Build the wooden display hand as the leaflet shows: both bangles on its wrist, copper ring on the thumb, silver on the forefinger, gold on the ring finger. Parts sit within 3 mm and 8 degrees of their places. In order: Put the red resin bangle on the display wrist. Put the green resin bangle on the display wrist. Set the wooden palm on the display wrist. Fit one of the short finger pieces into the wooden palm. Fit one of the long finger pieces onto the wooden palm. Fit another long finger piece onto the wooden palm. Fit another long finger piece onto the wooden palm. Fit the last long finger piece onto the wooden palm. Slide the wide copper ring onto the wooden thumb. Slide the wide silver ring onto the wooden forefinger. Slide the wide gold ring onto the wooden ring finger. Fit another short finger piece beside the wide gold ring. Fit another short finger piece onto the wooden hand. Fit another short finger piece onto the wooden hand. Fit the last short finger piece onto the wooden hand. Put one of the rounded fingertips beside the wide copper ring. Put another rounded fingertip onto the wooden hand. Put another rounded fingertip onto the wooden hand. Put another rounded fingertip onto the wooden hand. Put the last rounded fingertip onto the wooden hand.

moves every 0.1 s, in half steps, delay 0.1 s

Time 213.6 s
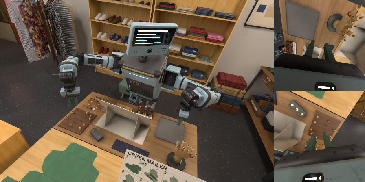C537 R405662421502600496403501475025e394613497 L582659390500600500469500405032e649625426

B499489485
B499493490
hold
hold
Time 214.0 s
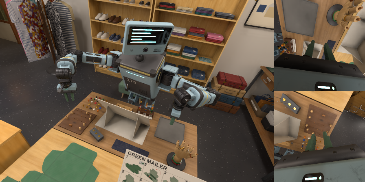C537 R397662429501600496402501479025e388613507 L573659390500600500465500406032e640625422

hold
hold
hold
hold
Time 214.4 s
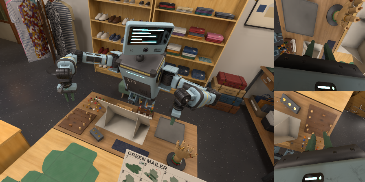C537 R397662429501600497402501479025e388613507 L573659390500600500465500406032e640625422

hold
hold
R491516502500504500500
R482534506500508500500
R470556511502512500500
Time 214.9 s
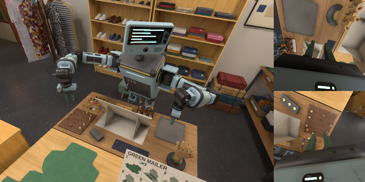C537 R397663429501600496402500480025e388614507 L573659390500600500465500406032e640625422

R462572513502514500500
R455586515502518500500
R454588517502520500500
R455588515502518500500
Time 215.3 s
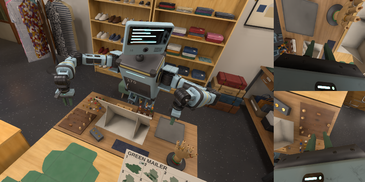C537 R389678431501600498400501491025e386621509 L573659390500600500465500406032e640625422

R455588513502518500500e497532503
R457588514502518500500e499532498
R464582513502518500500e500530498
R475568508500512502500
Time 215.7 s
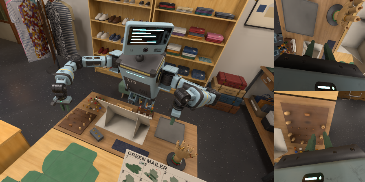C537 R379697434501600500400501505025e386628510 L573659390500600500465500406032e640626422

R489548503500506502500
R497526503
hold
hold
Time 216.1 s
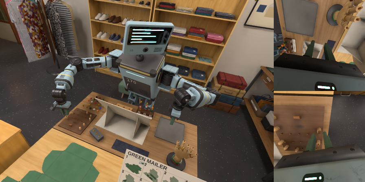C537 R376708436500600500401500511025e386633509 L573659390500600500465500406032e640625422

hold
hold
R500518498
R503536497500502500500
R502544499
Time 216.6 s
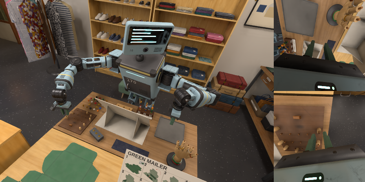C537 R376709436500600500401500511025e386633509 L573659390500600500465500406032e640625422

R500538500
R500524500
hold
hold
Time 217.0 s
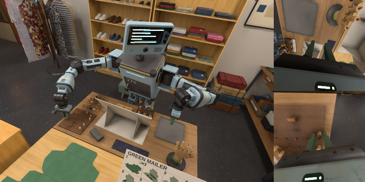C537 R376717435500600500401500512025e387637507 L573659390500600500465500406032e640625422

hold
R500500500500500500475
hold
hold
hold
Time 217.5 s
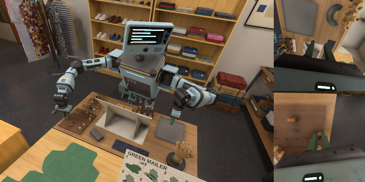C537 R376717435500600500401500512016e387637507 L573659390500600500465500406032e640625422

hold
hold
R502480500500498500500
R504456501500494500500
R510428502500490500500
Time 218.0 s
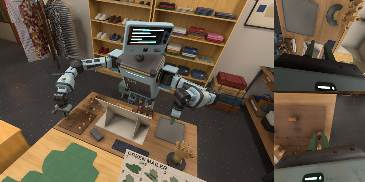C537 R376714435500600500401500511015e387636507 L573659390500600500465500406032e640626422

R519414507502486500500
R529404507502484500500e495454513
R535404507502484499500
R541404509502484499500
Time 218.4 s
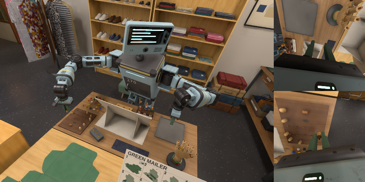C537 R381695437499600500400499500015e385628512 L573659390500600500465500406032e640625422

R545406511504482501500
R545408511504484501500
R541414509502484499500
R533432507502488499500
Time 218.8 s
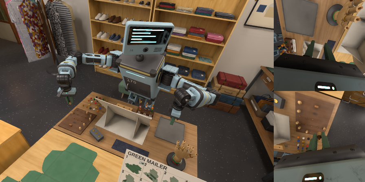C537 R391675439499600502401499487015e385620514 L573659390500600500465500406032e640625422

R523456506502492499500e502476499
R512478503
R504492501500498500500
hold
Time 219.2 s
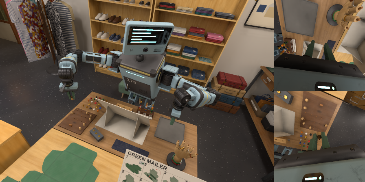C537 R395667440499600503402500482015e386615515 L573659390500600500465500406032e640625422

hold
B500501501
B500504505
B501508510
R502500499 B501512516
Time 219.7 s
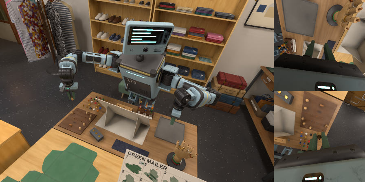C537 R396667439499600503402500481015e386615514 L574659390500600500466500406032e641625423

B501516521
B502520526
B502523531
B502526536
